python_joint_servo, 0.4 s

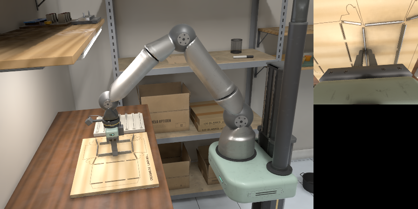R joints 9 29 5 105 -3 47 -4, 541 -44 930, 0 0 -100, 3 -100 0, 16. Torso joints 509. Base. Camera 456 963 1515, -9 -93 -36, -99 12 -5
arm.servo_j([0.159, 0.506, 0.092, 1.827, -0.060, 0.815, -0.065])
arm.gripper.move(0.016)
torso.move(0.509)
base.move(0.000, 0.000, 0.000)

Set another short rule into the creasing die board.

arm.servo_j([0.165, 0.461, 0.092, 1.803, -0.052, 0.885, -0.068])
